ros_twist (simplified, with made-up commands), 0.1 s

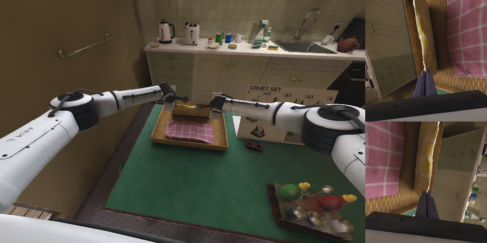R 755 -69 114, 74 3 -67, 67 2 74, 2. L 751 162 116, 65 1 -76, -76 -2 -65, 2. Base. Head 9 46. Camera 150 13 593, 69 11 -72, 16 -99 0

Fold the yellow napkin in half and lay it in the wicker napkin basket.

right_twist: {linear: {x: -0.113, y: 0.000, z: -0.095}, angular: {x: -0.01, y: 0.34, z: 0.00}}
right_gripper: {position: 0.005}
left_twist: {linear: {x: -0.115, y: -0.004, z: -0.094}, angular: {x: 0.02, y: 0.19, z: 0.01}}
left_gripper: {position: 0.004}
cmd_vel: {linear: {x: 0.000, y: 0.000}, angular: {z: 0.00}}
head: {pan: 0.00, tilt: 0.00}
